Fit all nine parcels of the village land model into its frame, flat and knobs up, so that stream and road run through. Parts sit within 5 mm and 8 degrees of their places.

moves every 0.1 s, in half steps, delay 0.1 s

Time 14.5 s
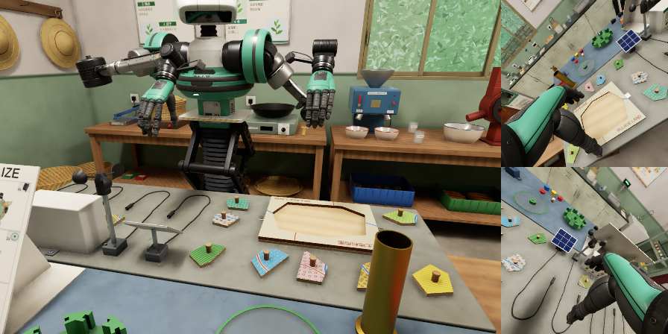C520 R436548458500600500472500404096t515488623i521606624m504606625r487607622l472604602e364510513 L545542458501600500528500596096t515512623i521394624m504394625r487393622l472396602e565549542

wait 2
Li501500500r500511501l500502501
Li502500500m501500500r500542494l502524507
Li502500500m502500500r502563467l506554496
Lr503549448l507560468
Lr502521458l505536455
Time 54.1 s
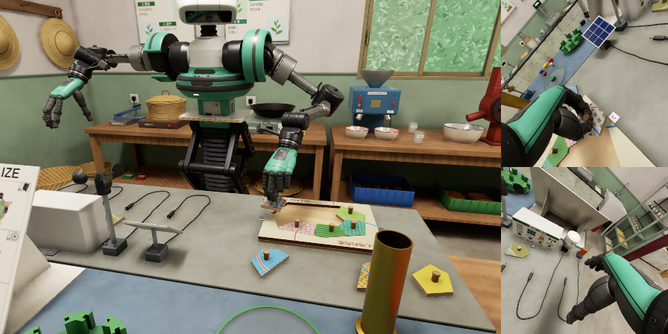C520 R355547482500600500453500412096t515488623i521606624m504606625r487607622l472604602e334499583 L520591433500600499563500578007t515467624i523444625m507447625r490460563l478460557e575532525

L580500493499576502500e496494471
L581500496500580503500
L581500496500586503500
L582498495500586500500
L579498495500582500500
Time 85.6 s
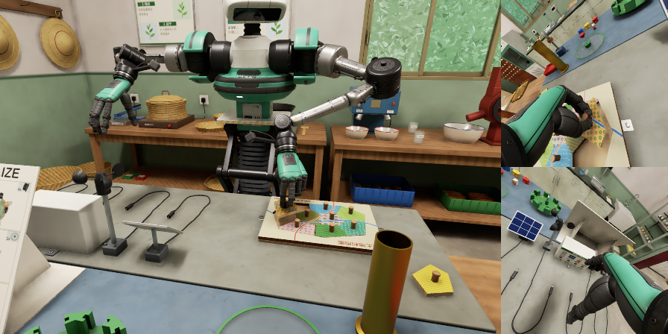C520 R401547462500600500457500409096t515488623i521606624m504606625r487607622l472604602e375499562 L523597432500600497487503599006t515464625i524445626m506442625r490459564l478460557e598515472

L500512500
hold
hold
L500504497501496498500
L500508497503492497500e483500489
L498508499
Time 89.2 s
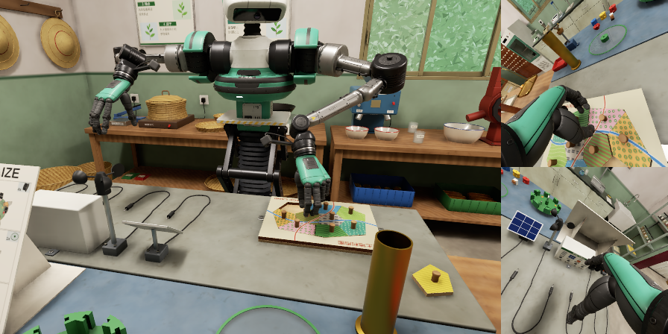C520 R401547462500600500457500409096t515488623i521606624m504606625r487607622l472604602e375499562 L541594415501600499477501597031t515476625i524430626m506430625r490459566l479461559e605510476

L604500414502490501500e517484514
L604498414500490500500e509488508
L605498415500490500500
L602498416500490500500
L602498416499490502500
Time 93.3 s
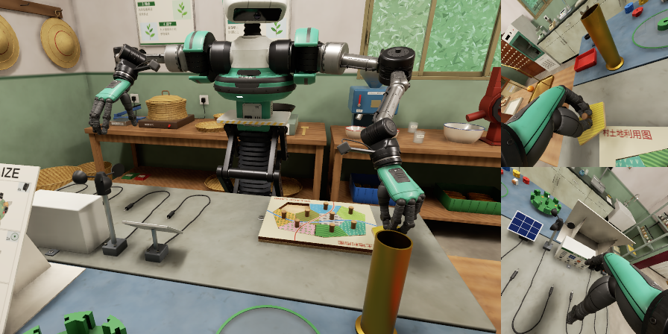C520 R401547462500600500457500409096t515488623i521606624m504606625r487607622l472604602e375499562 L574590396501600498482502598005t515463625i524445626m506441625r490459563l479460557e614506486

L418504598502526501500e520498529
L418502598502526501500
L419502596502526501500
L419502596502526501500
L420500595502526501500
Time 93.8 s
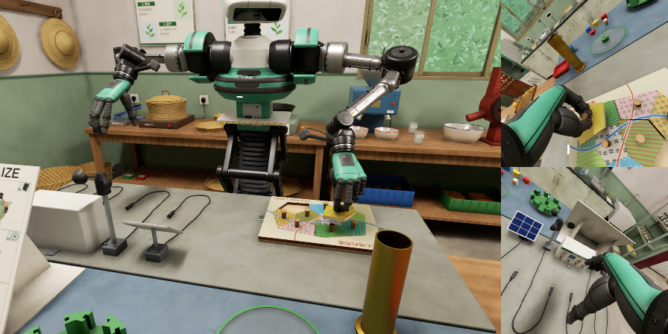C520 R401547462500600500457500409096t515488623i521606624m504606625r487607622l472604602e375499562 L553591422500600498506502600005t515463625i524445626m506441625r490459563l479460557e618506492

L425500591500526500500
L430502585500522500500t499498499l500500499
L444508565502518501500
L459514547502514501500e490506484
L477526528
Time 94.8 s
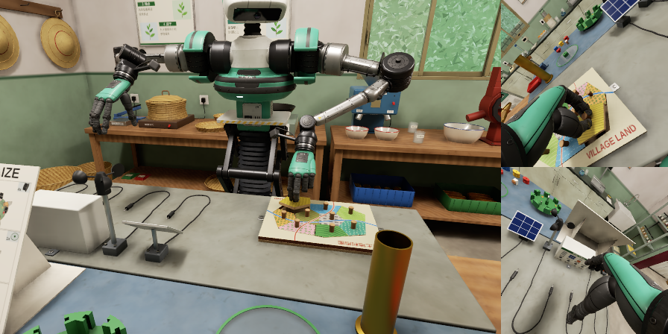C520 R401547462500600500457500409096t515488623i521606624m504606625r487607622l472604602e375499562 L533599447499600497528503596005t515464624i524445626m506441625r490459563l479460557e615511488

hold
hold
L500504500497494500500
L497508500497490500500
L497506500497492500500
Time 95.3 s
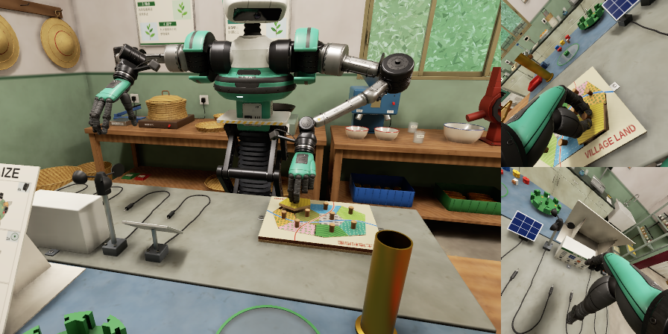C520 R401547462500600500457500409096t515488623i521606624m504606625r487607622l472604602e375499562 L533600447499600496525504597005t515464624i524445626m506441625r490459563l479460557e614512487

L499506502
L499508502
L500510500
L500510500
L502510501
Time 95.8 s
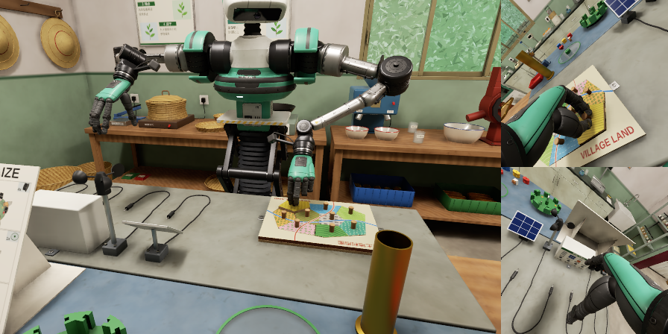C520 R401547462500600500457500409096t515488623i521606624m504606625r487607622l472604602e375499562 L533602447499600495523505597005t515464624i524445626m506441625r490459563l479460557e613514486

L500508500
L500506500
hold
L500502500
hold
Lt501498500m500502499
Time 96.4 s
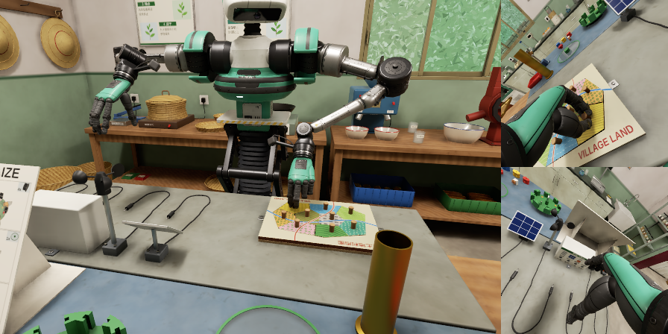C520 R401547462500600500457500409096t515488623i521606624m504606625r487607622l472604602e375499562 L533604447499600495523505597005t515464625i524445625m506442625r490459563l479460557e613514486

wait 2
Lt500499500m500501500
L500498500t499500500i500499500m500500501
Lt500501500m500499500
L500496500t500502500i500498500m500498500
Lt500502499i500497500m500497499
L500496500t500503500i500497500m500497500
L500494500t500508500i500489500m500492500r500500501l500500501
L500492500t500513500i500485500m500487500r500500502l500500502
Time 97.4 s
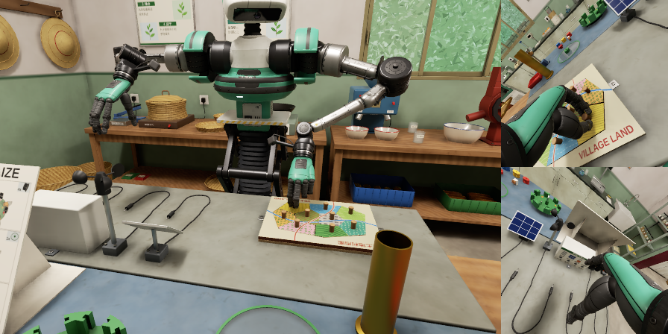C520 R401547462500600500457500409096t515488623i521606624m504606625r487607622l472604602e375499562 L533603447499600496523505597013t515467624i524441625m506438625r490459563l479460557e613514486

L500484500t500516500i500482500m500484500
L503472500t500516500i500484500m500484500r500500502
L511452499m500491500l500501501
L527436496501500498500
L552434490503500500500
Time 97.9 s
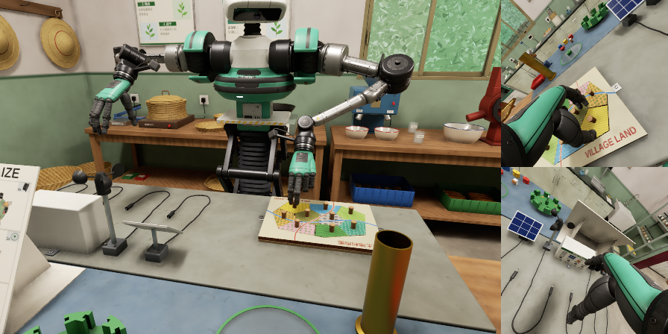C520 R401547462500600500457500409096t515488623i521606624m504606625r487607622l472604602e375499562 L534595447499600495523505597055t515488625i524418625m506417625r490460566l478461559e617509491

L578444484503500500500l501500500
L603466478503500500500
L615484475504500501500
L610494476504500501500
L592498479503500500500e511486556
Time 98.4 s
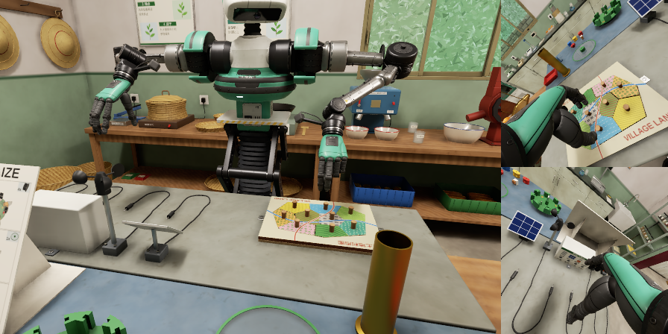C520 R401547462500600500457500409096t515488623i521606624m504606625r487607622l472604602e375499562 L559584441499600499523501597057t515489625i524418625m506417625r490459566l479461559e627500515

L563500487e506494533
L538500492501500498500e503498518
L518500497e502502507
Le500502503
hold
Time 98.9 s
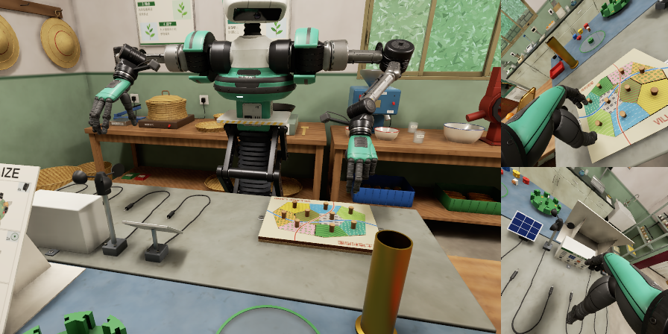C520 R401547462500600500457500409096t515488623i521606624m504606625r487607622l472604602e375499562 L572584438500600500523500597057t515489625i524418625m506417625r490459566l479461559e628499520

hold
hold
hold
hold
hold
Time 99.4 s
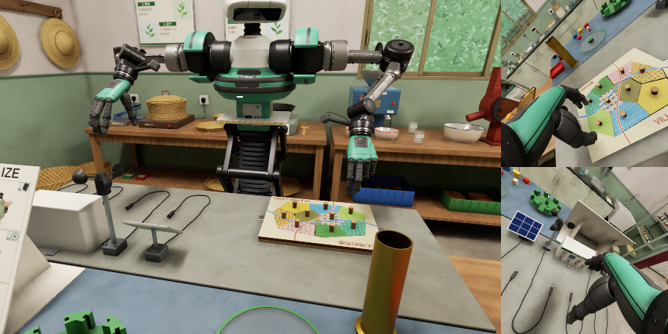C520 R401547462500600500457500409096t515488623i521606624m504606625r487607622l472604602e375499562 L572584438500600500523500597057t515489625i524418625m506417625r490459566l479461559e628499520

hold
hold
hold
hold
hold
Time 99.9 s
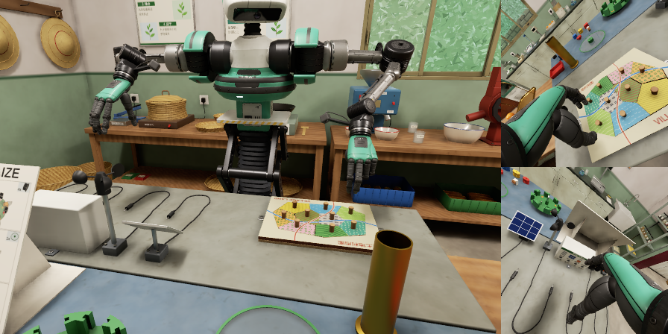C520 R401547462500600500457500409096t515488623i521606624m504606625r487607622l472604602e375499562 L572584438500600500523500597057t515489625i524418625m506417625r490459566l479461559e628499520

done
